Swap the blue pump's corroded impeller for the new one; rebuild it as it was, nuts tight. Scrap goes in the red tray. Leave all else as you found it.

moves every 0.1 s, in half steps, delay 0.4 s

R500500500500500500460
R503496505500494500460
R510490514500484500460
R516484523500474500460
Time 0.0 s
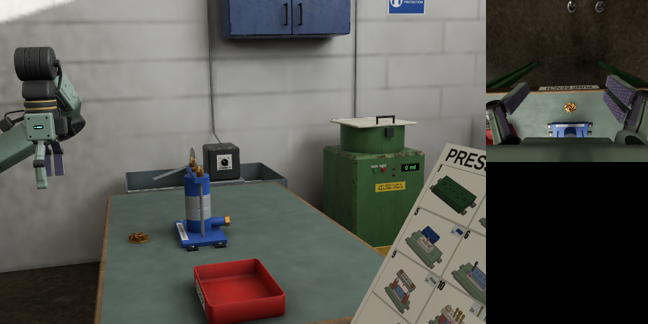C510 R397554504500600500480500598120e377528585

R520482530500468500460
R523478533500464500460
R526476535500460500460
R526478535500460500460
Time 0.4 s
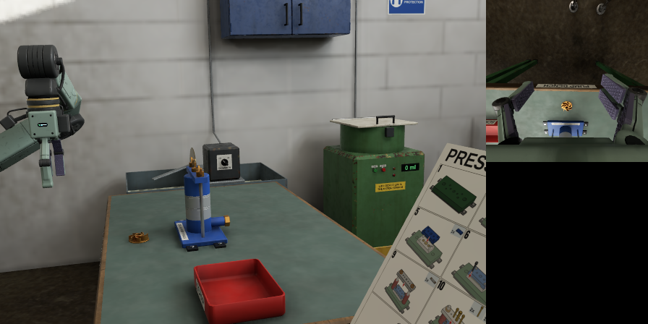C510 R399552507500600500469500595101e375526587

R526478535500462500462
R524480535502462499500
R524482535502462499500
R526482535500462500500
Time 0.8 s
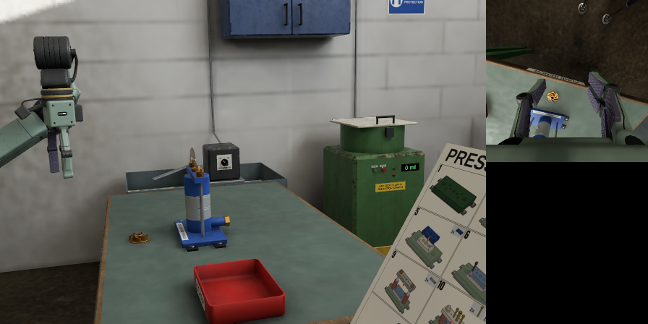C510 R404547514500600500444500583064e370522590

R526484537500462500500
R526486535502462499500
R523488533501462498500
R523492533499462498500
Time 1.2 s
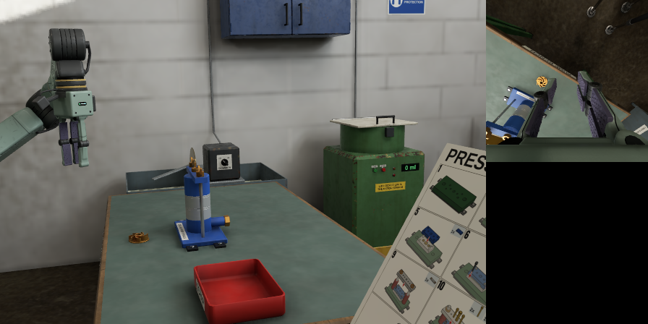C510 R409543522500600500423500563036e366519592

R524494535500462500500
R526496535500462500500
R523496533500462500500
R523496533500462500500
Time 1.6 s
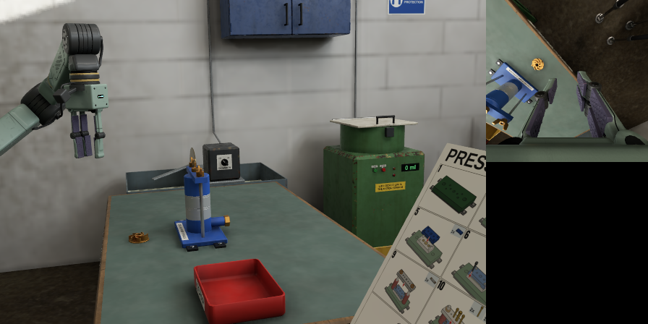C510 R414540529500600500408500539035e362516593

R526496535502462499500e485486500
R525498533502462499500e494498502
R523498533499462498500e508514506
R522500529499468498500
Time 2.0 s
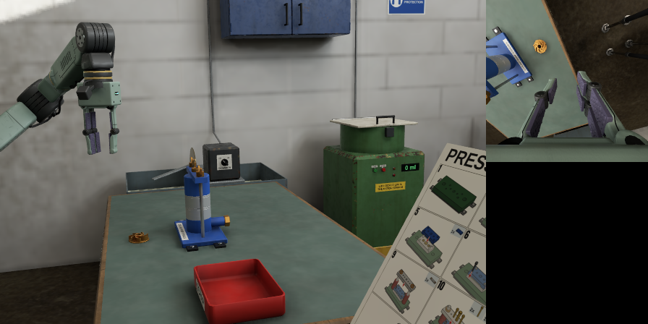C510 R420539537499600499401499511035e360514594

R517500525500474500500
R509498512502484499500
R503500505
hold
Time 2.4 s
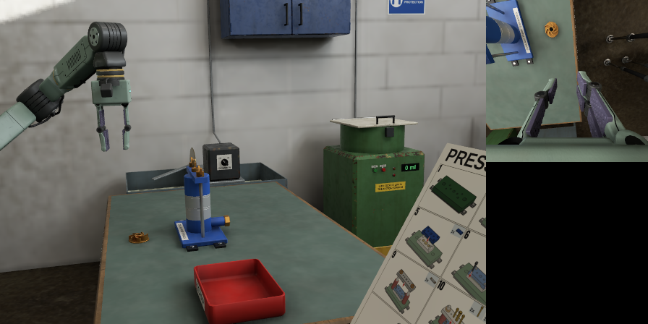C510 R425539544500600499401500484035e360515594

hold
hold
B502498500
B507492500
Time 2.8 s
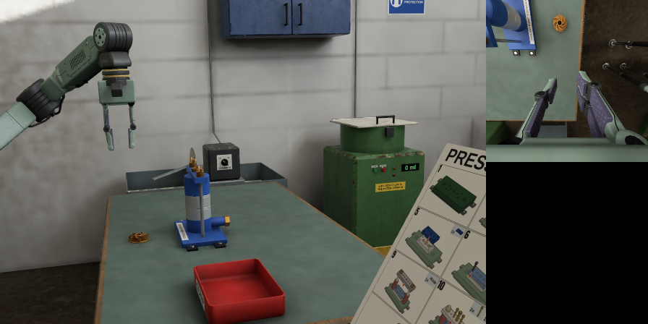C510 R426539546500600500403500477035e359515594

B515485500
B522477500
B528471501
B533466501
B536462500
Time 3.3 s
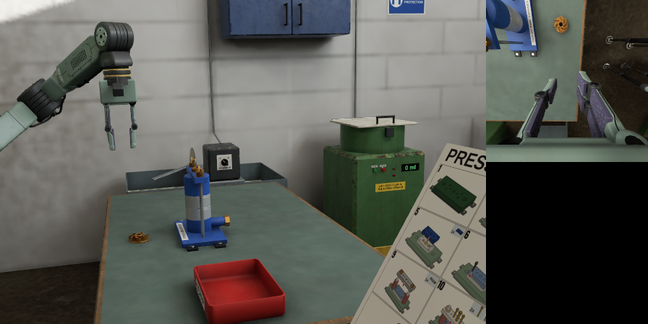C510 R429539543500600500403500477035e363515592

B537461500
B537461501
R498498501 B536462501
B533465500
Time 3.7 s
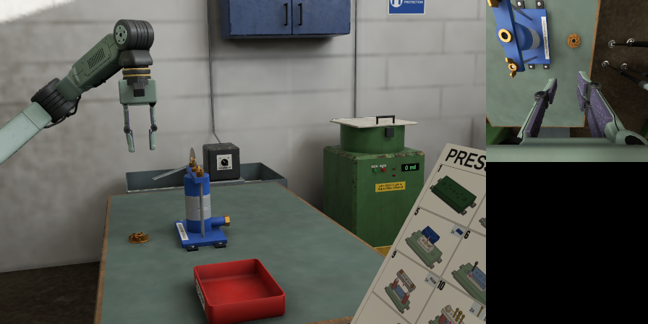C510 R446539532500600500403500477035e379515581

B530469500
B524476501
B518482501
B510489500
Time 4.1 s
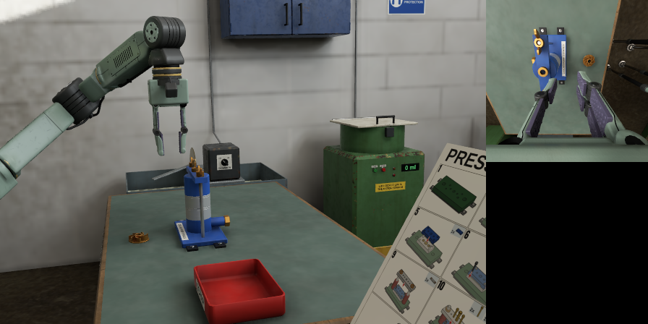C510 R464539520500600500403500476035e397515568

hold
hold
hold
hold
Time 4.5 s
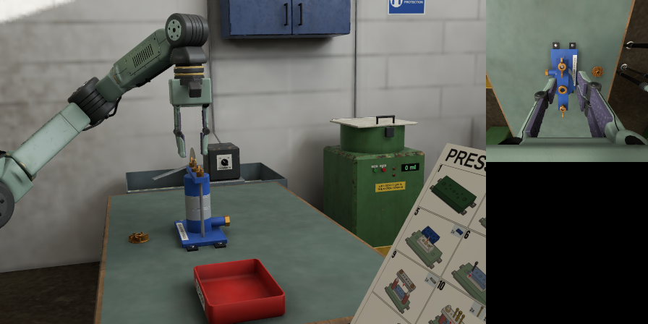C510 R474539513500600500403500476035e407515561

hold
hold
R508512492
R514526484
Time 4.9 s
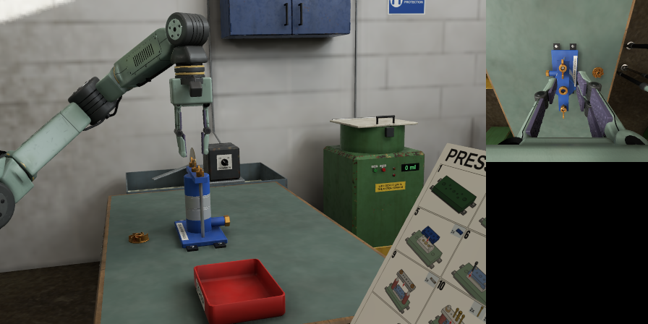C510 R474539513500600500403500476035e407515561

R514536484
R512536489
R507534494
R501530498
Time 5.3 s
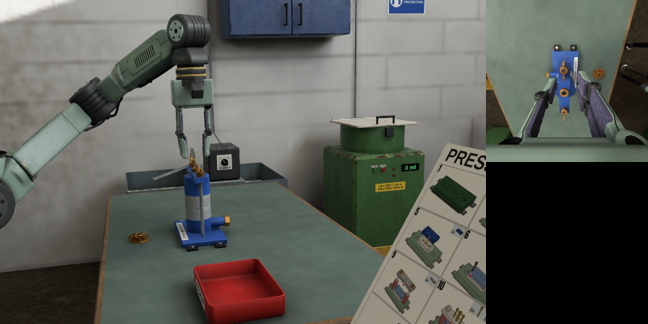C510 R475541511500600500403500477035e409516561

R500518500
hold
hold
R500500500500500500464
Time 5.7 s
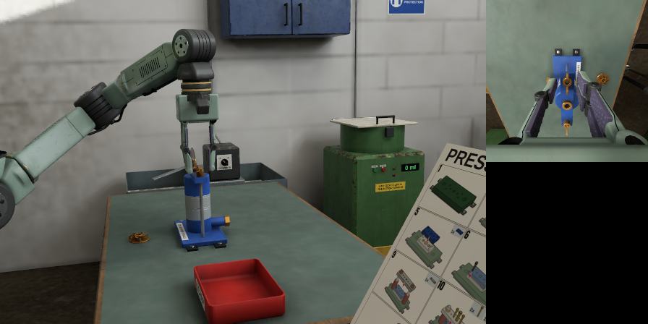C510 R477549510500600500403500476035e410519562

hold
hold
hold
hold
hold
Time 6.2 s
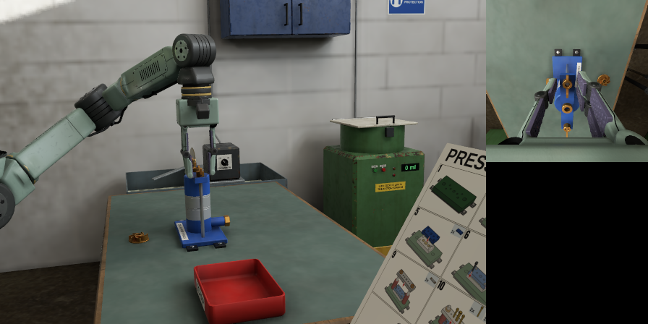C510 R477549510500600500403500476032e410519562

hold
hold
hold
hold
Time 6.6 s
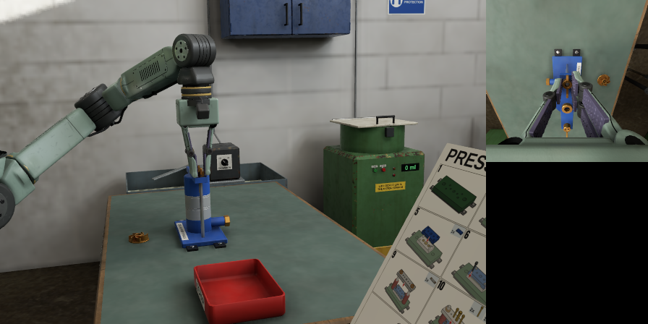C510 R477549510500600500403500476015e410519562

R498500501500454500500
R498498501500408500500e496492499
R498498501500388500500e502504501
R498498501500390500500e500502500
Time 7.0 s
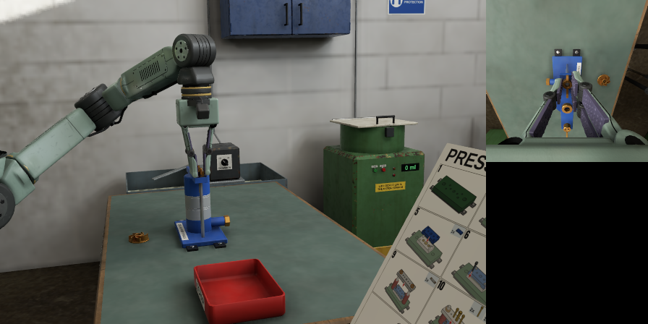C510 R477549510500600500403500476015e410519562

R500498500500388500500e504504499
R499498498500396500511
R499498498500432500500
hold
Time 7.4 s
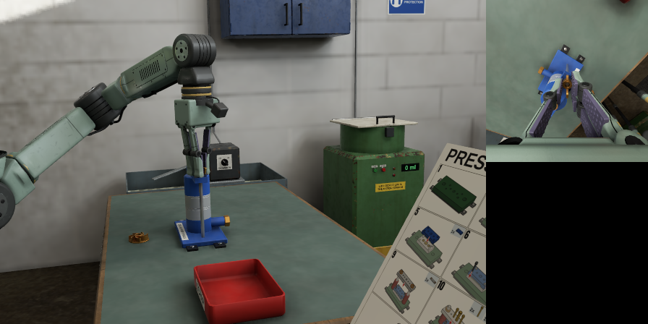C510 R477549510500600500444500417015e409518562

R501502502500496500500
R501500502500500500518
R499492496
R496486491500502500500
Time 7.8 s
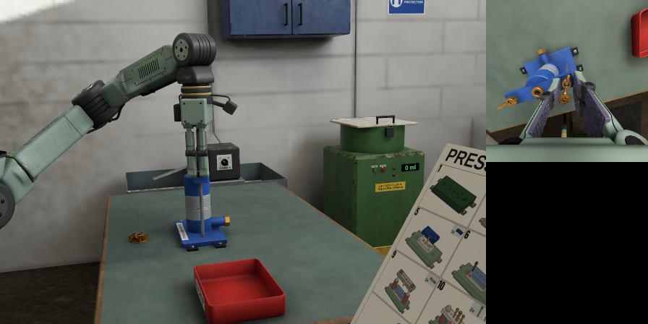C510 R477549510500600500491500400026e409517562

R477490490500512500500
R460496488500520500500
R459498478500526500500
R471500466500526500500
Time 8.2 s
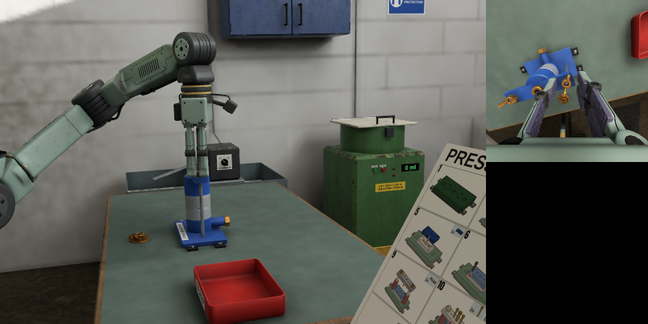C510 R476548509500600500490500400044e409516561

R489500459498526501500
R506500459498526501500
R524500465500528500500
R536500480500526500500
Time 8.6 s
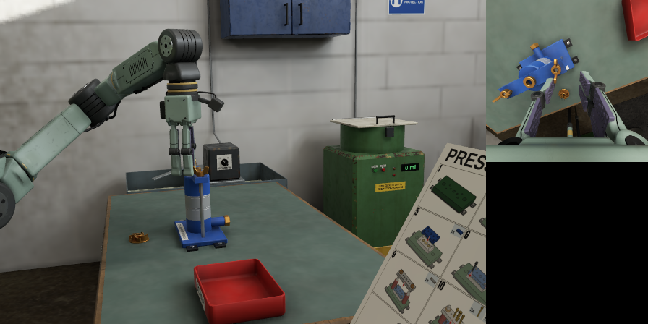C510 R469547505500600501474501404044e407516563

R541500500500526500500
R536500518500526500500
R525500533500526500500
R511500543500526500500
